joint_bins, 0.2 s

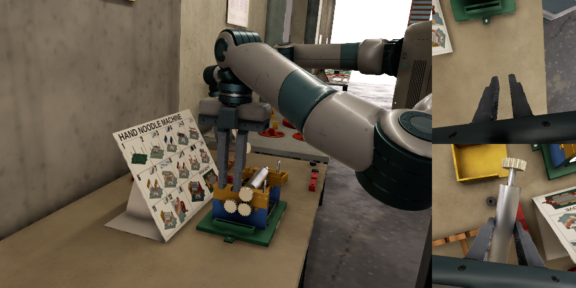R joints 88 40 -101 85 -81 84 82, 631 -273 129, -19 5 -98, 63 77 -9, 37. L joints 64 50 -52 109 -101 111 125, 573 328 219, 0 0 -100, -97 26 0, 19. Torso joints 761. Base. Camera 540 984 483, 10 -96 -27, -99 -11 5

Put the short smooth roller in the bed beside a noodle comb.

129 119 131 138 143 134 178 0 125 128 127 128 126 125 127 39 135 128 128 128
